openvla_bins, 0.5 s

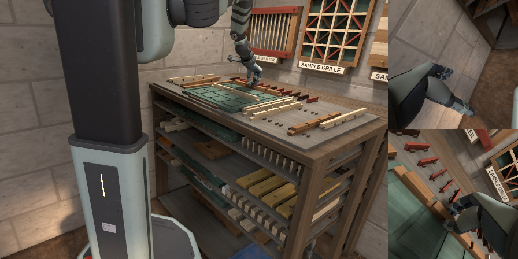R 292 -227 1217, 0 93 37, 82 -21 54, 13, tips 13 23 104, 20 49 105, 5 48 105, -8 36 47. L -438 218 1123, -4 88 47, 19 46 -87, 81, tips 13 10 103, 18 -89 104, 3 -89 105, -11 -90 102. Base. Camera 1150, 3 -92 -40

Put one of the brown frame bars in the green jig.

128 128 128 128 128 128 50 127 113 132 129 135 130 129 136 132 128 128 128 128 128 128 128 128 128 255 128 128 128 128 128 128 128 128 128 128 128 128 128 128 128
